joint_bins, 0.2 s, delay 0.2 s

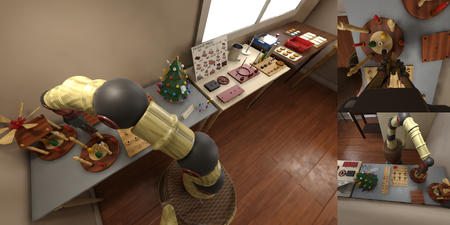R joints -45 22 23 74 -1 61 -55, 497 464 928, 0 -1 -100, 99 17 0, 15. Torso joints 112. Base. Camera 42 170 1589, 50 -21 -84, -38 -92 1

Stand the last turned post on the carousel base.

129 128 128 129 128 127 128 1 128 128 128 128
